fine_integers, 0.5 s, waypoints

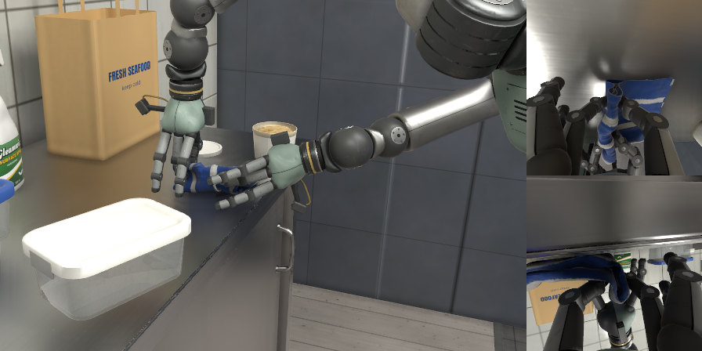R 400 474 38, 38 87 -32, -91 42 4, 0, tips 0 -12 145, 23 77 145, 0 6 147, -23 77 145. L 451 540 42, 9 -1 -100, 80 -59 7, 0, tips 0 10 144, 23 -78 145, 0 -8 146, -23 -77 145. Camera -587 735 423, 89 -30 -35, -31 -95 3
40017,47403,3830,-10435,16806,8036,20,0,-1239,14472,2303,7734,14534,0,552,14696,-2303,7702,14482,45087,54020,4161,27611,14001,1159,26,0,1041,14443,2303,-7750,14492,0,-755,14607,-2303,-7750,14492

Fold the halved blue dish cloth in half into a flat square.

39907,47493,3681,-10428,16833,8146,0,0,-88,13922,2303,8134,14384,0,-1298,13596,-2303,8102,14332,44907,54109,4015,27623,14008,1168,33,0,341,14093,2303,-8104,14338,0,545,13857,-2303,-8104,14339
